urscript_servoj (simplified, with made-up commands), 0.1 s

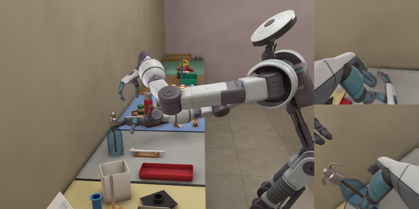R joints 76 0 -58 56 86 -15 36, 888 332 129, -5 97 -23, 100 5 0, 119, tips 21 -14 152, 30 130 154, 6 130 155. L joints 104 33 -62 83 38 -115 91, 872 260 330, 1 -1 -100, -49 -87 0, 75, tips 22 -10 153, 30 -105 155, 6 -106 154. Torso joints 467. Base. Camera -213 1682 848, 50 -81 -31, -85 -52 -3
right: servoj([1.3230, 0.0078, -1.0048, 0.9842, 1.5084, -0.2617, 0.6296])
right: rq_move(0)
right: set_thumb([0.021, -0.014, 0.152])
right: set_index([0.030, 0.130, 0.154])
right: set_middle([0.006, 0.130, 0.155])
left: servoj([1.8075, 0.5779, -1.0895, 1.4545, 0.6616, -2.0089, 1.5887])
left: rq_move(95)
left: set_thumb([0.022, -0.010, 0.153])
left: set_index([0.030, -0.105, 0.155])
left: set_middle([0.006, -0.106, 0.154])
set_torso([0.467])
set_base([0.000, 0.000, 0.0000])

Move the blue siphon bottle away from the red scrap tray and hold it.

right: servoj([1.3283, -0.0409, -0.9804, 0.8949, 1.6535, -0.2719, 0.4488])
left: servoj([1.8189, 0.5777, -1.1179, 1.4436, 0.6738, -2.0069, 1.5997])
left: set_index([0.030, -0.106, 0.155])
set_torso([0.468])
set_base([0.000, 0.000, 0.0001])
